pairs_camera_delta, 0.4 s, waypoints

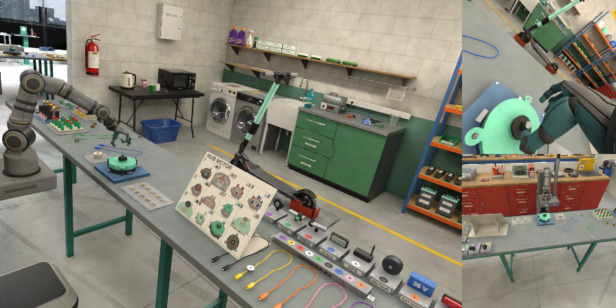R -581 -45 1709, -14 93 34, 82 -8 57, 39, tips 13 3 99, 13 74 99, 6 37 63. Base. Camera 773, 15 -93 -34

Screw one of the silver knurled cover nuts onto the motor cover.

position x=-90 y=-40 z=+70 rotation rx=+2.0 ry=-12.8 rz=-4.8 grip=-8 thumb thumb_x=+0 thumb_y=+6 thumb_z=-7 index index_x=+0 index_y=-5 index_z=-8 middle middle_x=+0 middle_y=+0 middle_z=+0
